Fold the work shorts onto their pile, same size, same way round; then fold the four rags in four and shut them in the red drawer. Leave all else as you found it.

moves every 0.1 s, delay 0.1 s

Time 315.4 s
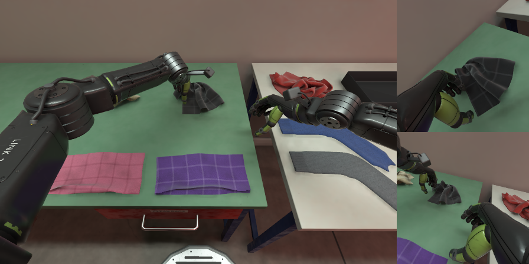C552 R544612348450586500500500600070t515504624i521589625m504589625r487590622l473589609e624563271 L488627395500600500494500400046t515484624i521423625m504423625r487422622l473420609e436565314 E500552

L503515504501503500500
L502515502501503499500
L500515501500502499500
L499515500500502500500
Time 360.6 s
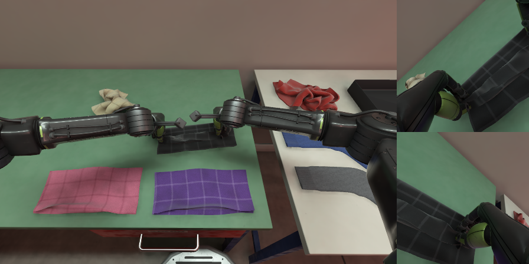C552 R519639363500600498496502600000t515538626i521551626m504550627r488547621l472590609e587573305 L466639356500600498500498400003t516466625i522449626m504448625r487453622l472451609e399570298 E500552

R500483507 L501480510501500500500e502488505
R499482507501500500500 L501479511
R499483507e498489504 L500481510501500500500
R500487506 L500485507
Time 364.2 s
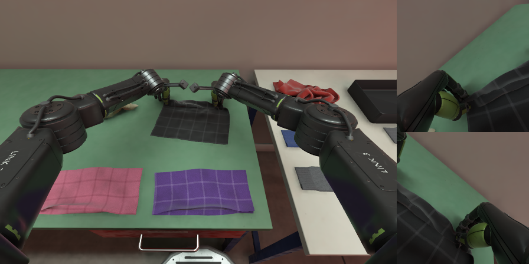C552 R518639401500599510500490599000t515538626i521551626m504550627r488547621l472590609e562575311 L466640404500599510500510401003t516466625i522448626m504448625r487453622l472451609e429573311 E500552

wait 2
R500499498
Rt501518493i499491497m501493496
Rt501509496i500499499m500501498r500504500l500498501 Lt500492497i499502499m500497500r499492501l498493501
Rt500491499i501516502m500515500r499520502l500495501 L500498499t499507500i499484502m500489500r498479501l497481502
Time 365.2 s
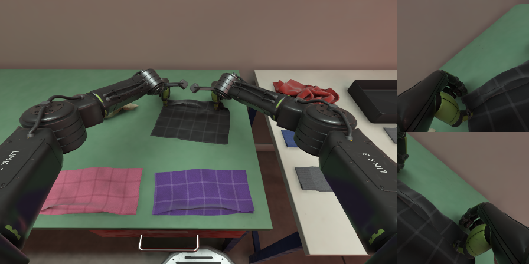C552 R518640401500599510500490599041t515519625i521575626m504575626r486575623l472581610e562575311 L466640404500599510500510401041t515482624i521426626m504428625r487427623l471423610e429573310 E500552

Rr501501499 Lt500501500
Li500499500
Ll500499500
hold
hold
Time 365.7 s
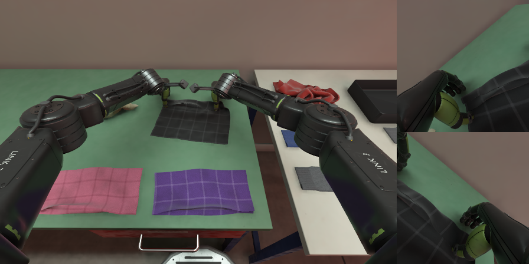C552 R518640401500599510500490599049t515515624i521578625m504579625r487579622l472581609e562575311 L466640404500599510500510401048t515485624i521422626m504422626r488421622l473419609e429573310 E500552

R500497499 L500498498
Re497496502 L500497498
Le502497501
R501498498
R501497498 L501497498
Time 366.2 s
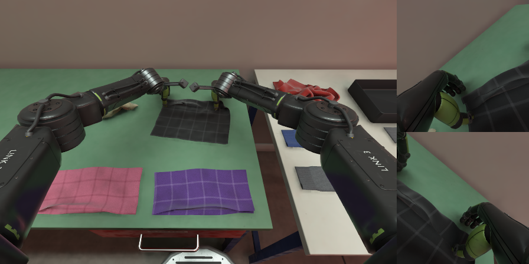C552 R518639401500599510500490599049t515515624i521578625m504579625r487579622l472581609e563573312 L466639404500599510500510401048t515485624i521422626m504422626r488421622l473419609e428571311 E500552

L501498498
R500497499
L500497499
R500498498
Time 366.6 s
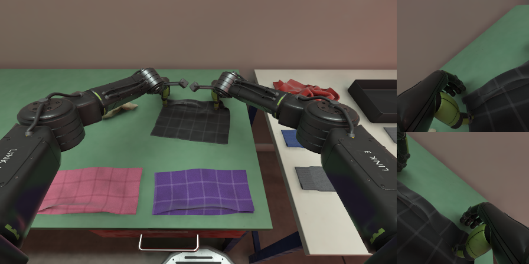C552 R518638401500599510500490599049t515515624i521578625m504579625r487579622l472581609e563573312 L466639404500599510500510401048t515485624i521422626m504422626r488421622l473419609e428571311 E500552

L500498498
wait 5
R501498498
L500498497
hold
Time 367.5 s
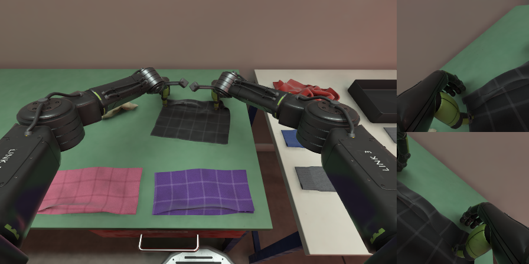C552 R518638401500599510500490599049t515515624i521578625m504579625r487579622l472581609e563573312 L466638404500599510500510401048t515485624i521422626m504422626r488421622l473419609e428571311 E500552

hold
hold
R500492498 L501492499
R500484498 L501485499
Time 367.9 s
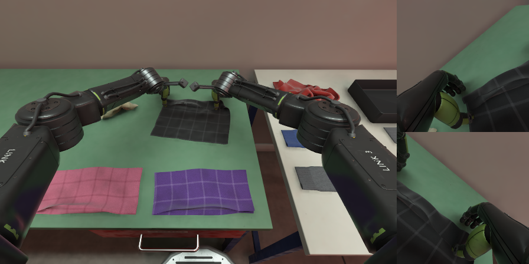C552 R518638401500599510500490599049t515515624i521578625m504579625r487579622l472581609e563572312 L466638404500599510500510401048t515485624i521422626m504422626r488421622l473419609e428571311 E500552

R501478498 L500478498
R501476498 L500476497
R502479497499500500500 L500479495499500499500
R503485494497500500500 L501485492497500499500
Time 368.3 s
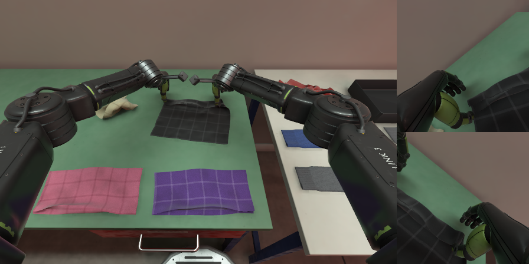C552 R518630401500599511500489599049t515515624i521578625m504579625r487579622l472581609e566569312 L466630404500599510500510401048t515485624i521422626m504422626r488421622l473419609e425567311 E500552

R507488488497500500500 L503489484496500500500
R511490483497500500500 L504490477497500500500e487492498
R512493483497500501500 L504493477497500500500e487494496
R509495486497500501500 L502496481e491495498
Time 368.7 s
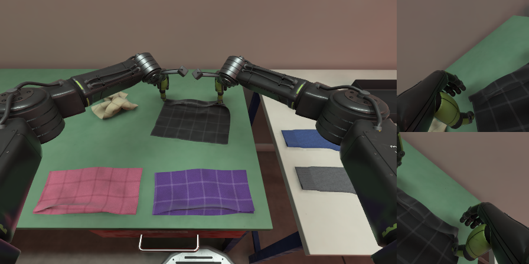C552 R522625395500600506500494600049t515515624i521578625m504579625r487579622l472581609e574566311 L467625396500600506500506400048t515485624i521422626m504422626r488421622l473419609e418564309 E500552

R506498492498500500500 L501499489498500500500e497499499
R502499497
hold
L500499499
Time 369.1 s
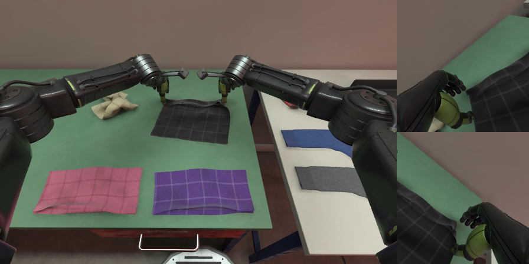C552 R524625393500600504500496600049t515515624i521578625m504579625r487579622l472581609e576566311 L468625393500600503500503400048t515485624i521422626m504422626r488421622l473419609e417563309 E500552

Rt500502500r500499500l500499500 Lt500494500i500507500m500506500r500506500l500505500
R500500496500501500500t500506500i500497500m500499500 L501500498501501500500t500488500i500513500m500512500r500512500l500511500
R500502494500502500500t500501500i500499500m501500500 L503504498501502500500t500488500i500513500m500512500r500512500l500511500
R500505492499503500500m500499500 L503509498502503500500t500491500i500506500m500506500r500505500l500506500
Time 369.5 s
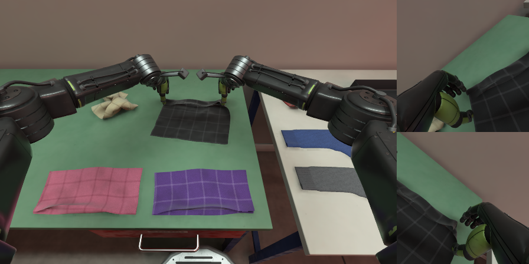C552 R524625392500600503501497600045t515518624i521577625m504578625r487578622l472580609e577566310 L468626393500600504499504400033t515478624i521430626m504430626r488429622l472427609e417564309 E500552

R500507492499504500500 L504511498502504500500t500497500i500503500m500504500r500504500l500505500
R500509492499504500500 L504512497502505500500t500501500i500502500m500501500l500503500
R500509492499504500500 L504511498502505500500t500496499i500504499m500503499
R500508493499504500500 L502512498502505500500t500498500i500501500m500501500
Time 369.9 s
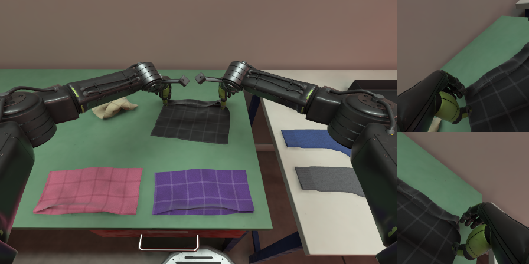C552 R524629389500600502507498600046t515516624i521577625m504578625r487578622l472580609e577568310 L470631392501600507492507401023t515473624i521436626m504435626r488434622l472433609e417567308 E500552

R500508494499504500500 L502512498503505500500
R500508496499504500500 L501512498503504500500
R500509497499503500500e494502501 L501512498502503500500
R500509498499502500500 L500512499501502500500
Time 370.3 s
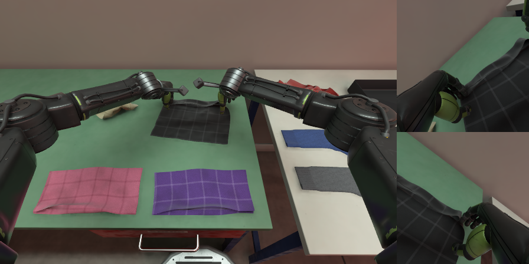C552 R524633387500600500513500599046t515516624i521577625m504578625r487578622l472580609e575570310 L471637392501600510486510402020t515470624i521436626m504436626r488435622l472433609e417570308 E500552

R501508499 L500511499
R501506499 L500509499
R500504499 L500506499
L500502499
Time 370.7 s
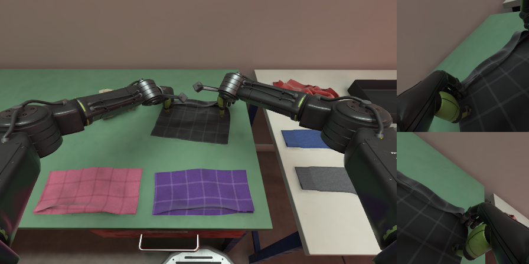C552 R524637387500600500514500599046t515516624i521577625m504578625r487578622l472580609e575571310 L471641392502599510485510402020t515470624i521436626m504436626r488435622l472433609e418573307 E500552

hold
hold
L501500499t500513500i500488500m500489500r500490500l500489500
Lt500528499i500477500m500477500r500479500l499478500
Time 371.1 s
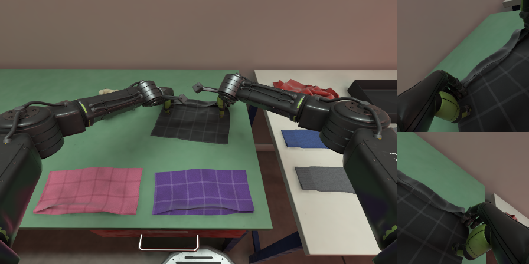C552 R524637387500600500514500599046t515516624i521577625m504578625r487578622l472580609e574572310 L471642392502599510485511402022t515471624i521434626m504434626r488433622l472431610e418573307 E500552

Lt500536498i500475500r500480501l499477499
L500500499t500534497m500484500r500486500l501485498
L500501500499500500500t501525496m500491499r500491499l501494498
L500501502r500494499
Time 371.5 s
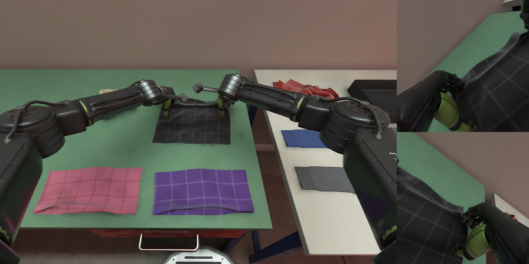C552 R524637387500600500514500599046t515516624i521577625m504578625r487578622l472580609e574572310 L471642393502599510485510402080t515506623i521410626m504412626r487413622l472408608e418573308 E500552

L500500503499500500500t501504499
L501499502t500497500
L501498502t500493501
L501498502500500500500t500492503i500499500m500501501r500503500l500503501
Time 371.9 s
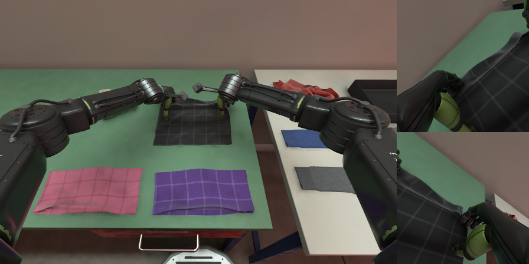C552 R524637387500600500514500599046t515516624i521577625m504578625r487578622l472580609e574572310 L471642394502600508485508402089t516512621i521409626m504408625r487408621l472407608e420573308 E500552

L501498502t500482504i500503500m500504500r500505500l500505501
L500499502499500500500t500475504i500508500m500506500r500506500
L500500502t500475502i500509500m500506499
L500500503m500504500r500503500l500502500
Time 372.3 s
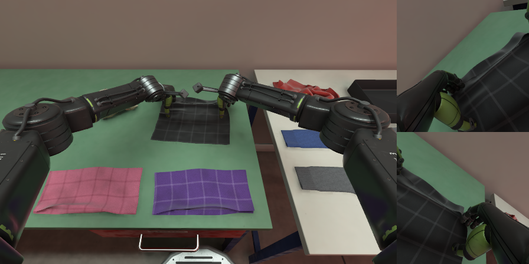C552 R524637387500600500514500599046t515516624i521577625m504578625r487578622l472580609e574572310 L471642396502600507484507401060t515490625i521416626m504414625r487414621l472412609e423573309 E500552

L501501503500500500500t500493499i500504499m500504500r500505500l500505500
L501501502499500500500i500504499m500507500r500509500l500509500
L500500501i500505499m500508500r500510500l500510500
L500500502r500508500l500508500
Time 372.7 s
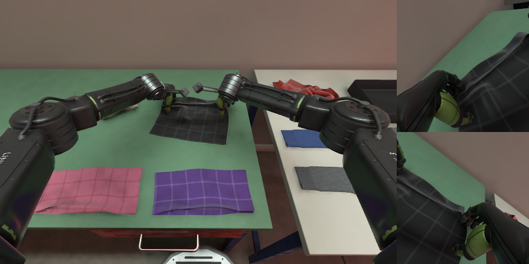C552 R524637387500600500514500599046t515516624i521577625m504578625r487578622l472580609e574572310 L471642397501600505484506401048t515484624i521421625m504421625r487422621l472421609e425573310 E500552

L501500502500500500500m500504500r500506500l500506500
L501500502i500501500r500504500
L500500502500500501500t501500500m500502500r500503500l500503500
Li500501501r500502500
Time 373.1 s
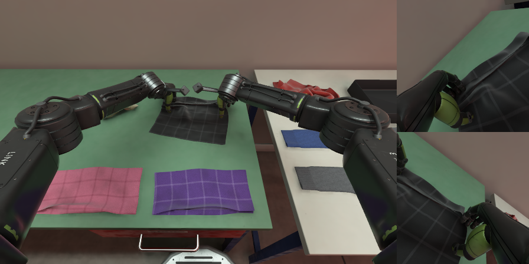C552 R524637387500600500514500599046t515516624i521577625m504578625r487578622l472580609e574572310 L472642399501600505484505401045t515484624i521424625m504425625r488429621l472427609e427573310 E500552

L501499499500500500500r500502500
L500499499m500501500l500501500
L500499499t500499500i500501500l500501500
Li500501500r500501500l500502500
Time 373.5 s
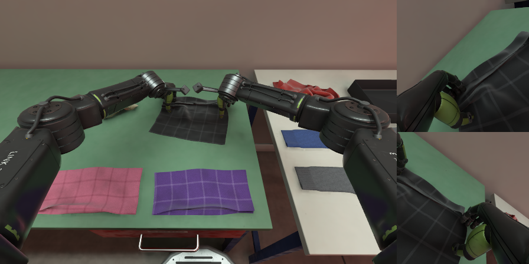C552 R524637387500600500514500599046t515516624i521577625m504578625r487578622l472580609e574572310 L472642399501600505484505401044t515484624i521425626m504426625r488431621l472429609e428573310 E500552

Lm500501501
R500500498 L500499498501500500500r500499500l500499500
R499502498500501500500 L500499498503500500500t500498500m500499500r500495500l500495500
R497504498500502500500 L499499498505500499500i500499500m500498500r500493500l500493500e494499499
R496505498500502500500 L499499498506500499500l501494500
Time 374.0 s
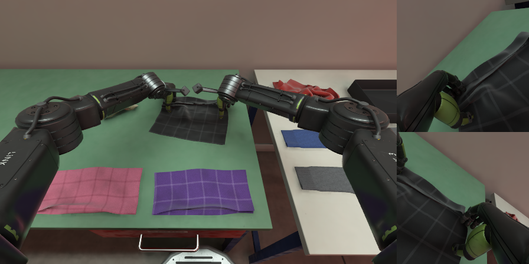C552 R523638387500600500515500599046t515516624i521577625m504578625r487578622l472580609e573572310 L472642399501600508484508402044t515484624i521425626m504426625r488427621l472425609e426572310 E500552

R497505498500502500500 L499499499506500499500m500498500
R499503499 L500499498504500499500t500498500
L500500498
R500499499 L500500499501500500500
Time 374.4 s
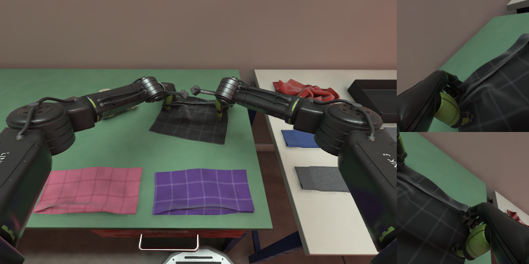C552 R523640387500600500517500599046t515516624i521577625m504578625r487578622l472580609e572573310 L472641399502599514484514402044t515483624i521424626m504424625r488424621l473422609e423572309 E500552

Lt501498500
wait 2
R500500499
R500501499
R500503499
R500504499 Lt501500500
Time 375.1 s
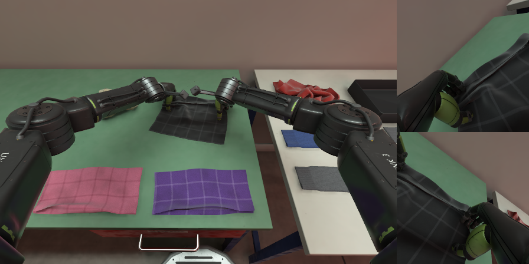C552 R522641387500600500517500599046t515516624i521577625m504578625r487578622l472580609e572574310 L472641399502599514484514402043t515482624i521424626m504424625r488424621l473422609e423573309 E500552

R500504499
R500502499
hold
hold
Rt500505500i500495500m500496500r500495500l500495500 L500500499501500500500t500495500i500506500m500505500r500505500l500505500
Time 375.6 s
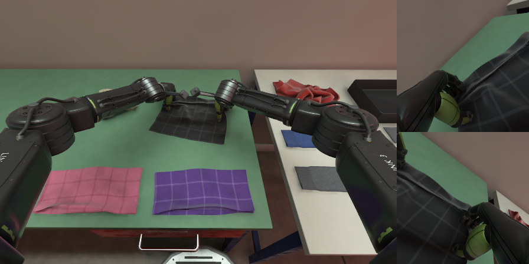C552 R522642387500600500517500599046t515516624i521577625m504577625r487578622l472580609e571574310 L472641399502599514484514402043t515482624i521424626m504424625r488424621l473422609e423573309 E500552

hold
Ri500495500m500496500r500494500l500495500 L500501499502500500500i500506500m500505500r500505500l500505500
Rt500504500i500495500m500496501r500494500l500495500 L500500499503500500500t500496500i500506500m500505500r500505500l500505500
Rt500504500i500495500m500496501r500494500l500495500 L500500498503500499500i500506500m500505500r500505500l500505500
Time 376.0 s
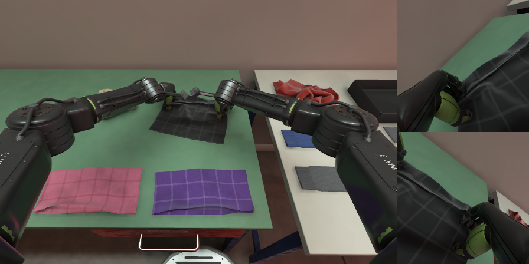C552 R522642387500600500517500599038t515520624i521572625m504573625r487572622l472575609e571574310 L472641399503599516484516403033t515478624i521430626m504429625r488429621l473427609e422573309 E500552

Rt500504500i500495500m500496500r500494500l500495500 L500501499503500499500t500496500i500506500m500505500r500505500l500505500
Rt500505500i500495500m500495500r500494500l501495500 L500501499503500500500t500496500i500507500m500505500r500505500l500505500
Rt500505500i500495500m500495500r500494500l501495500 L500501499503500500500t500496500i500506500m500505500r500505500l500505500
Rt500505500i500495500r500494500l500495500 Lt500496500i500507500m500505500r500505500l500505500
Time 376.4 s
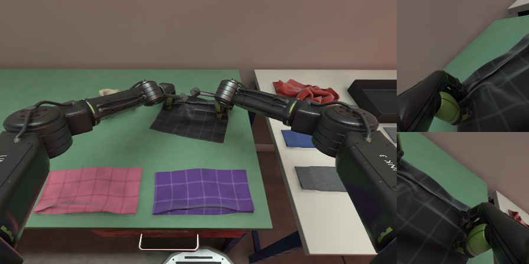C552 R522642387500600500517500599028t515524625i521566625m504568625r487564622l472568609e571574310 L472641399503598520484520403022t515474624i521438626m504435625r488436621l473433609e421574308 E500552

Rt500505500i500495500m500495500r500494500l500495500 L499501499502499499500t500496500i500507500m500505500r500505500l500505500
Rt500505500i500495500m500495500r500494500l500495500 L499501499503499500500t500496500i500507499m500505500r500505500l500505500
Rt500506500i500495500r500494500l500495500 L500501499503500500500t500496500i500507499m500505500r500505500l500505500
Rt500506500i500495500m500495500r500494499l500495500 L500501499503500500500t500496500i500507499m500505500r500505500l500505500
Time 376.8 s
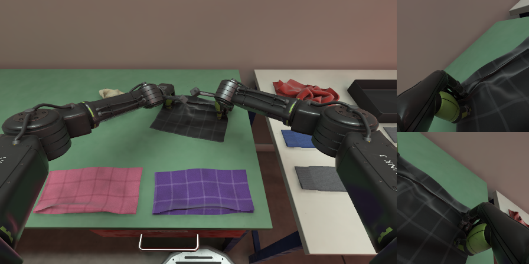C552 R522642387500600500517500599018t515529625i521560625m504563625r487558622l472563609e571574310 L472641399504597523485523404012t515470624i521445626m504441626r488441622l473439609e420575308 E500552

Rt500506500i500495500m500496500r500494499l500495500 L500501499503500500500t500496500m500506500r500505500l500505500
Rt500506500i500494500m500495500r500494500l500495500 Lt500496500i500504499m500506500r500505500l500505500
Rt500507499i500494499m500495500r500495500l500495500 L500501499501500499500t500496500m500506500r500505500l500505500
Rt500507499i500494499m500495500r500496500l500495500 Lt500495500m500506499r500505500l500505500
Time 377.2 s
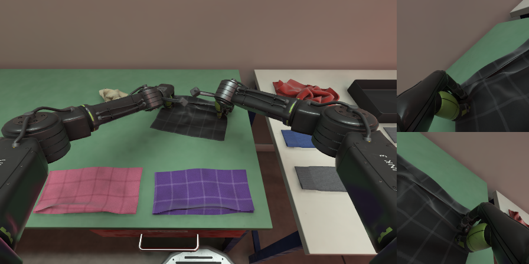C552 R522642387500600500517500599007t515534625i521555626m504558625r487551622l472557609e571574310 L472641400504596526485527405002t515466624i521451625m504447626r488447622l472445609e420577307 E500552

Rt500507499i500494499m500495500l500495500 L500501499501500500500t500494500i500503499r500505500l500504500
Rt500504499i500494499m500495500l501495500 Lt500495499m500502499
Rt500502499m500495500 Lt500490497i500507497m500503498
Ri499498499m500494500 Lt501488496i499508497m500504498
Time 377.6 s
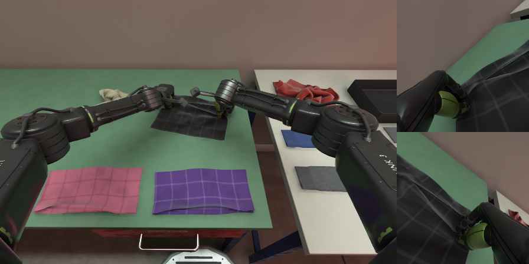C552 R522642387500600500517500599001t515536625i522551626m504551626r487547622l472550609e571574310 L472641400505596527485528405000t515464625i521450626m504451626r487453622l472450609e419577307 E500552

Rt501508498i499496498m500500499
Rt501513497i499494498m500500499
R501501498t501514496i499493497
hold
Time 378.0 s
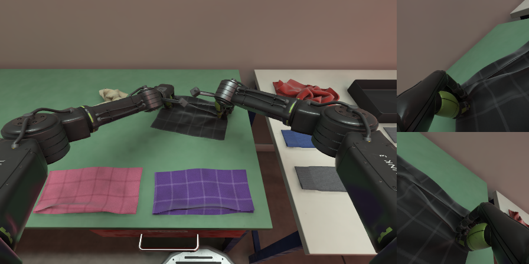C552 R522642387500600500517500599000t514536625i521552626m504550625r487547622l473549609e571574310 L472641399505596527485528405000t516463625i521450626m503452625r487453622l472451609e419577307 E500552

hold
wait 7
Rt502513496i500491497m501497499 Lt501487496i499509497m501504499
Rt503519494i499488496m501496498 Lt501482493i499512495m501505497
Rt503520493 Lt501481493
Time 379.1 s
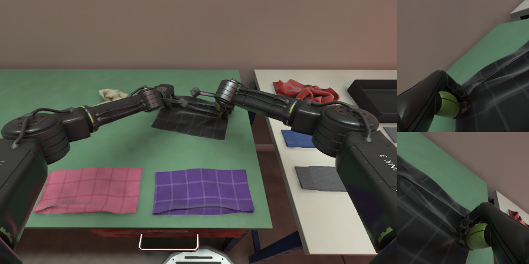C552 R522642387500600500517500599000t514538625i521552626m504551625r487547622l473549609e571574310 L472641399505596527485528405000t515463625i521450625m503452625r487453622l472451609e419577307 E500552

Ri498488495 Lt501480493m501505497
Rt503521492i499488495m500495497
hold
hold
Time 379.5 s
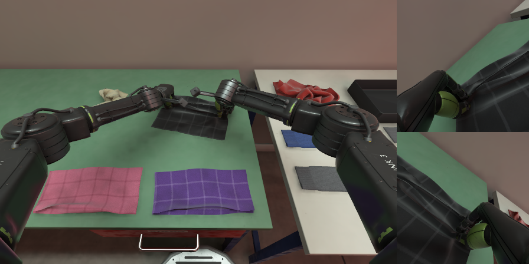C552 R522642387500600500517500599000t514538625i521551626m504551625r487547622l473549609e571574310 L472641400505596527485528405000t516464625i522452625m504452625r487453622l472451609e419577307 E500552

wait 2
R500494499 L500494498498500500500
R500486500500499500500 L499486497495499501500
R500475501501497500500 L499476496493498501500
R500467502501496500500e505482504 L500469494492498501500
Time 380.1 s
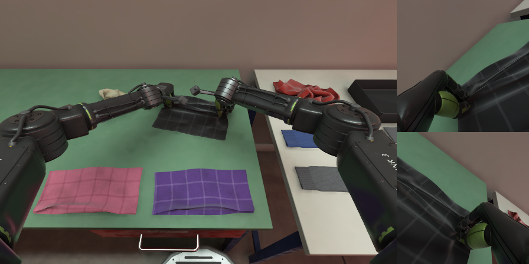C552 R522638387500600500516500599000t514539625i522550626m504551625r487547622l473549609e573572310 L471638398503597523486523404000t516464625i522452625m504452625r487453622l472451609e418572307 E500552

R501465504500496500500 L500466494492497501500e501474507
R501466507500495500500 L500466495492496501500
R501467509500495500500 L500466496492495500500
R501468509500495500500 L501467496492495500500
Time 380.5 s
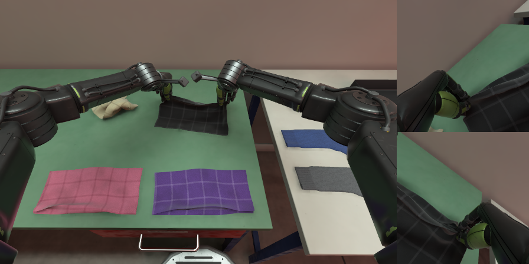C552 R522626389500600500510500599000t514539625i522550626m504551625r487547622l473549609e574566311 L471626397501599513490513401000t516464625i522452625m504452625r487453622l472451609e418564309 E500552

R501467507501496500500 L501467496495496501500
R501466505502497500500 L500466497498496500500
R501466504503497500500 L499466497500497500500
R500467504503497500500 L500467497500497500500e502483502
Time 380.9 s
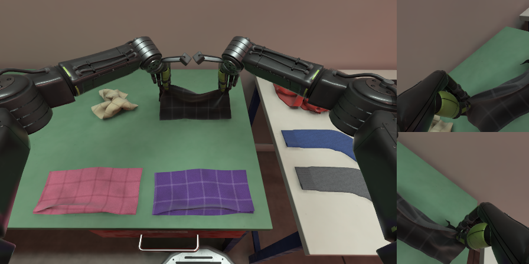C552 R522612393500600501504499600000t514539625i522550626m504551625r487547622l473549609e575560312 L471612395500600505497505400000t516464625i522451625m504452625r487453622l472451609e418557310 E500552

R500473503503498500500 L500472498e503484502
R501480501502498500500 L500480498500499500500
R501489500 L500490499500499500500
L500496499
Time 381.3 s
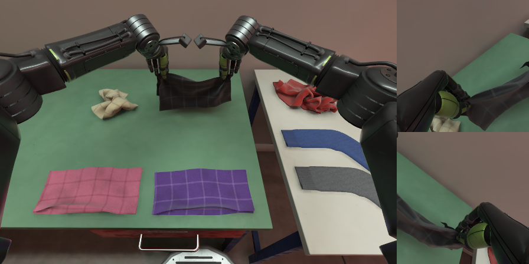C552 R523600395500600505500495600000t514539625i522550626m504551625r487547622l473549609e576554312 L470600395500600505500505400000t516464625i522451625m504452625r487453622l472451609e418550311 E500552

hold
hold
hold
R500499498
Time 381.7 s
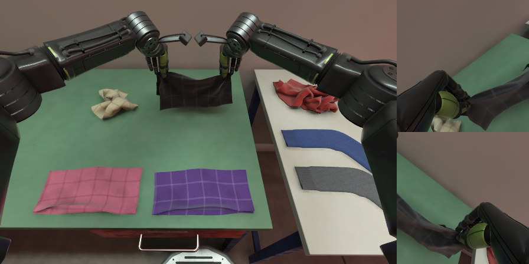C552 R523600395500600505500495600000t514539625i522550626m504551625r487547622l473549609e576554312 L470600395500600505500505400000t516464625i522451625m504452625r487453622l472451609e418550311 E500552

hold
hold
hold
hold
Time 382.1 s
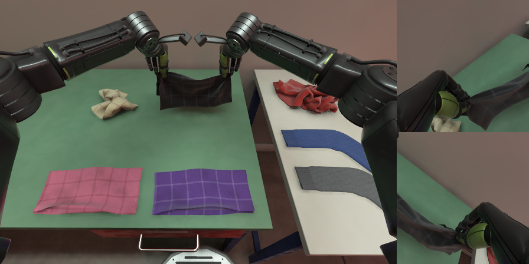C552 R522600395500600505500495600000t514539625i522550626m504551625r487547622l473549609e576554312 L470600395500600505500505400000t516464625i522451625m504452625r487453622l472451609e418550311 E500552

hold
hold
hold
hold
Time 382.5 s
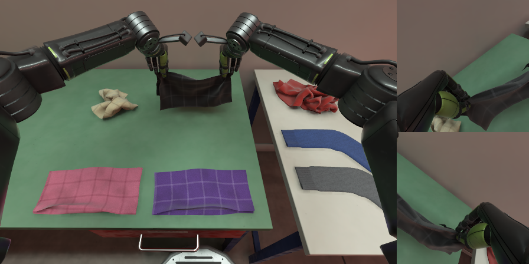C552 R522600395500600505500495600000t514539625i522550626m504551625r487547622l473549609e576554312 L470600395500600505500505400000t516464625i522451625m504452625r487453622l472451609e418550311 E500552

hold
hold
hold
hold
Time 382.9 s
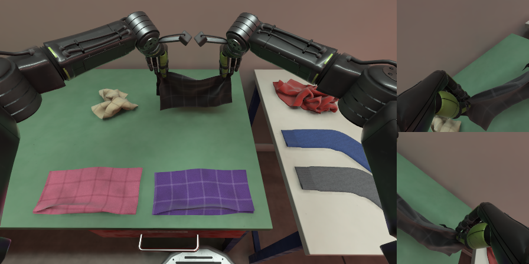C552 R522600395500600505500495600000t514539625i522550626m504551625r487547622l473549609e576554312 L470600395500600505500505400000t516464625i522451625m504452625r487453622l472451609e418550311 E500552

hold
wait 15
R501505500 L499505501
R502512502e496504501 L498512502
R502517501e497507500 L498517500
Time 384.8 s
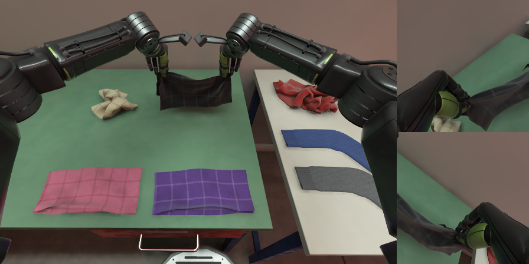C552 R523601396500600505500495600000t514539625i522550626m504551625r487547622l473549609e576555312 L470601396500600505500505400000t516464625i523451625m504452625r487453622l472451609e418551311 E500552

R502518497501501500500e501508499 L499518496501500500500
R502517486502501500500 L499517487502500500500
R501515477502500500500 L499516477502500501500
R500511472502500500500 L500512473502500500500
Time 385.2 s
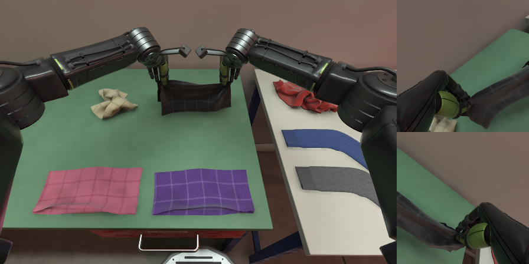C552 R523609392500600507500493600000t514539625i522550626m504551625r487547622l473549609e580558310 L470609392500600507500507400000t516464625i523451625m504452625r487453622l472451609e414555309 E500552

R500513472502500500500 L500513472502500500500
R500514474 L500513474e487505493
R500514476 L500515476e491504495
R500513477 L500515477
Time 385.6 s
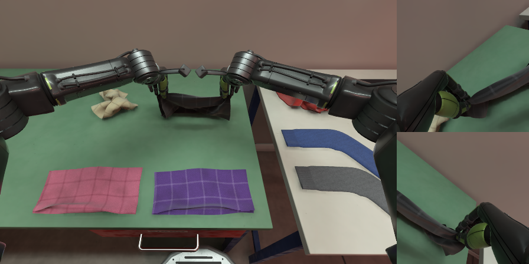C552 R523616381500600509500491600000t514539625i522550626m504551625r487547622l473549609e587562308 L470616381500600509500509400000t516464625i523451625m504452625r487453622l472451609e407558306 E500552

R500514477 L500514477
R500510480 L500510481
R500507485 L500507486
R501503493 L500503492
